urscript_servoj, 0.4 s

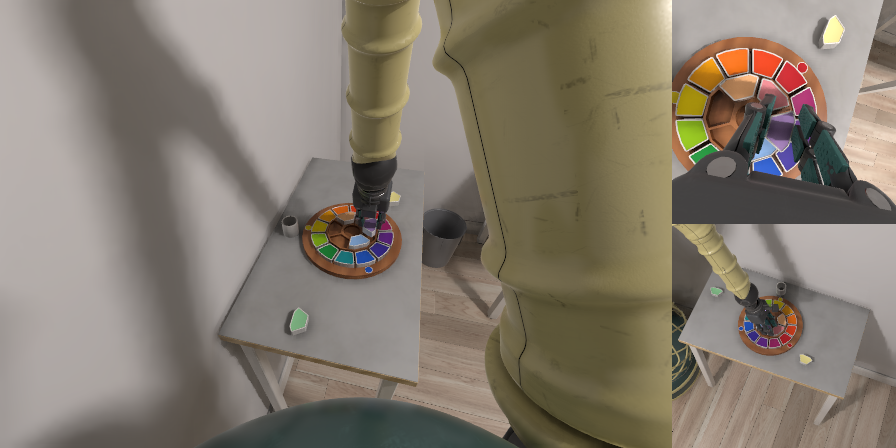R joints 150 -9 -7 130 13 -1 18, 635 -282 87, 32 -20 -93, -51 -86 0, 33. Torso joints 537. Base. Camera 128 -25 609, 68 -22 -70, -30 -95 0
servoj([2.6098, -0.1617, -0.1278, 2.2679, 0.2233, -0.0222, 0.3228])
rq_move(180)
set_torso([0.537])
set_base([0.000, 0.000, 0.0000])

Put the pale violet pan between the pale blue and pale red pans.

servoj([2.5800, -0.1558, -0.1253, 2.2672, 0.2249, 0.0077, 0.3237])
rq_move(198)
set_base([0.000, 0.000, -0.0005])
